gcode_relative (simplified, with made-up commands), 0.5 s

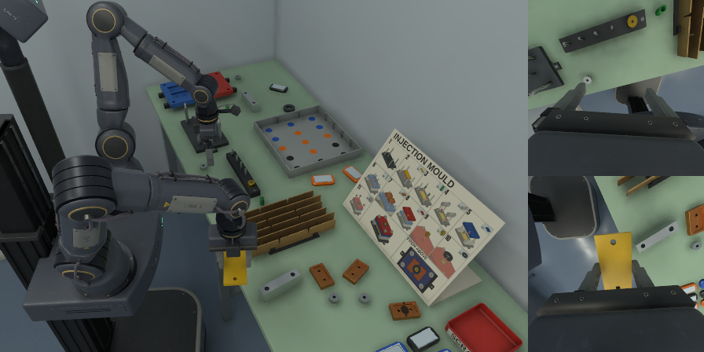R 402 -188 162, 0 0 -100, 100 0 0, 55. L 331 260 160, 0 0 -100, 0 -100 0, 110. Base. Camera 435 -861 1058, 4 74 -67, 100 -6 0

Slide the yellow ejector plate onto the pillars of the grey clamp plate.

T1 G91 G1 X-0.1 Y-1.1 Z-0.2 A0.0 B0.0 C0.0 S45.4
T2 G91 G1 X0.1 Y-1.1 Z0.3
M100 (base) 2.7 24.9 3.1
